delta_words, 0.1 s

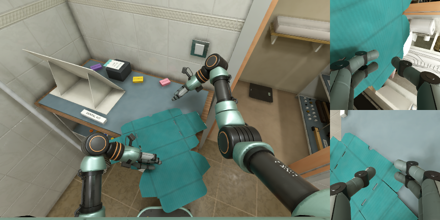R 57 537 503, -64 77 -2, 41 37 83, 30, tips 0 -24 145, 12 23 147, -12 23 147. L -40 580 189, 76 64 -4, 64 -76 -3, 21, tips 0 19 146, 12 -18 147, -12 -19 147. Base. Head 0 52. Camera 657, 0 79 61, 100 0 0

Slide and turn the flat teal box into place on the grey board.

R down 2 near 9 tipnear 1 cw 1 close 3t500504500i500496500m500495500 L left 7 ccw 2 open 1t500500500i500500500m500500500 B500500500
